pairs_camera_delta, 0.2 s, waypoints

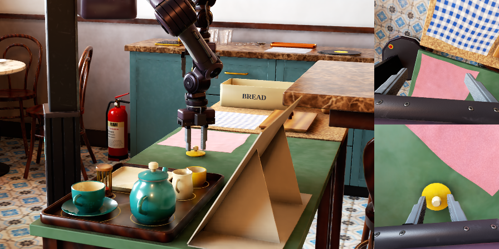R 28 69 1982, -1 97 23, 93 -7 36, 40. L 48 -184 2300, -2 97 23, 99 4 -12, 110. Base. Camera 557, 1 -97 -23

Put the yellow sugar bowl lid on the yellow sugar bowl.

R: position x=+0 y=+0 z=+0 rotation rx=+0.0 ry=+0.0 rz=-0.1 grip=-40 | L: position x=+0 y=+0 z=+0 | base forward=+0 left=+0 turn_left=+0.0
